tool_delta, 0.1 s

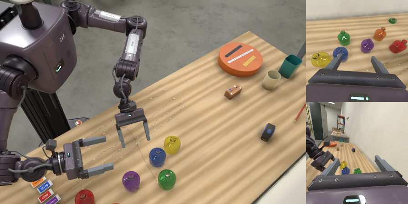R -130 736 378, 95 7 31, 31 -26 -91, 110. L -46 900 513, 25 66 -71, -94 0 -33, 90. Camera 1023, 2 79 62, 100 -2 0

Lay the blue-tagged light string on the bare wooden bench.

R499501500 L505500486499502501520
